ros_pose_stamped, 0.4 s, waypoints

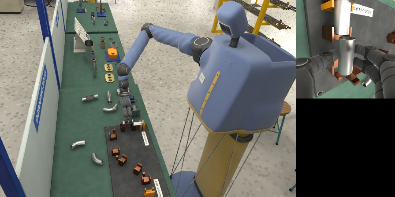R 529 -260 83, 1 61 -79, 6 79 61, 26, tips 0 -24 176, 15 24 177, -15 25 177. Base. Camera 838 941 1240, -28 -75 -60, -95 29 8
pose: {position: {x: 0.5289, y: -0.2604, z: 0.0833}, orientation: {x: -0.028, y: -0.946, z: -0.324, w: 0.004}}
gripper: {position: 0.0257}
thumb: {thumb_x: 0.0000, thumb_y: -0.0237, thumb_z: 0.1756}
index: {index_x: 0.0152, index_y: 0.0244, index_z: 0.1770}
middle: {middle_x: -0.0152, middle_y: 0.0245, middle_z: 0.1769}
base: {forward: 0.0000, left: 0.0000, turn_left: 0.000}

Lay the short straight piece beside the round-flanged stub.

pose: {position: {x: 0.5270, y: -0.2598, z: 0.0653}, orientation: {x: -0.031, y: -0.946, z: -0.322, w: -0.002}}
gripper: {position: 0.0110}
thumb: {thumb_x: 0.0000, thumb_y: -0.0054, thumb_z: 0.1685}
index: {index_x: 0.0152, index_y: 0.0090, index_z: 0.1722}
middle: {middle_x: -0.0152, middle_y: 0.0100, middle_z: 0.1721}
base: {forward: 0.0000, left: 0.0000, turn_left: 0.001}
